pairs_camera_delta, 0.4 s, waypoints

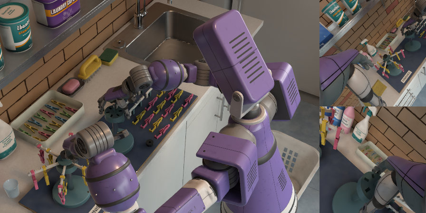R -170 26 1875, 0 73 68, -94 -23 24, 95, tips 15 -7 124, 24 103 125, 6 104 125, -10 40 65. L -205 157 1340, -1 73 68, 62 54 -57, 90, tips 15 6 124, 23 -99 125, 6 -99 125, -10 -40 66. Base. Camera 1477, 1 -73 -68

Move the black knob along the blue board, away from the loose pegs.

R: position x=+0 y=-5 z=-5 grip=-5 thumb thumb_x=+0 thumb_y=+1 thumb_z=+0 index index_x=+0 index_y=-3 index_z=+0 middle middle_x=+0 middle_y=-5 middle_z=+1 ring ring_x=+0 ring_y=+0 ring_z=+1 | L: position x=+0 y=+0 z=-1 grip=+1 thumb thumb_x=+0 thumb_y=+0 thumb_z=+0 index index_x=+0 index_y=+0 index_z=+0 middle middle_x=+0 middle_y=+0 middle_z=+1 ring ring_x=+0 ring_y=+0 ring_z=+0 | base forward=+0 left=+0 turn_left=+0.0
